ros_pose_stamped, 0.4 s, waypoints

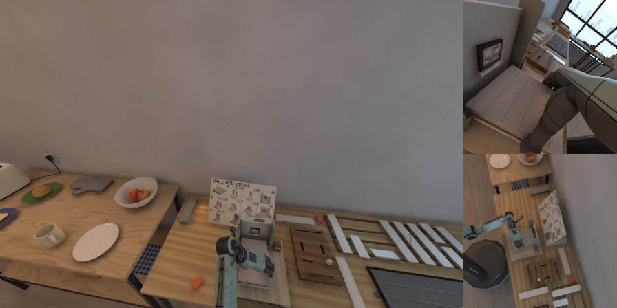R 348 -309 84, 7 -7 -99, -61 -80 1, 115, tips 20 -22 142, 27 134 144, 5 134 146, -16 133 142. Base. Head -30 33. Camera 107 -44 957, 73 -41 -55, -50 -87 0
pose: {position: {x: 0.3477, y: -0.3092, z: 0.0839}, orientation: {x: 0.946, y: -0.319, z: 0.046, w: 0.020}}
gripper: {position: 0.1152}
thumb: {thumb_x: 0.0198, thumb_y: -0.0222, thumb_z: 0.1423}
index: {index_x: 0.0271, index_y: 0.1338, index_z: 0.1441}
middle: {middle_x: 0.0053, middle_y: 0.1337, middle_z: 0.1457}
ring: {ring_x: -0.0157, ring_y: 0.1333, ring_z: 0.1420}
base: {forward: 0.0000, left: 0.0000, turn_left: 0.000}
head: {pan: -0.518, tilt: 0.578}

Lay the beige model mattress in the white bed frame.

pose: {position: {x: 0.3476, y: -0.3081, z: 0.0748}, orientation: {x: 0.946, y: -0.319, z: 0.047, w: 0.020}}
thumb: {thumb_x: 0.0175, thumb_y: -0.0067, thumb_z: 0.1461}
index: {index_x: 0.0270, index_y: 0.1259, index_z: 0.1468}
middle: {middle_x: 0.0053, middle_y: 0.1261, middle_z: 0.1473}
ring: {ring_x: -0.0151, ring_y: 0.1263, ring_z: 0.1440}
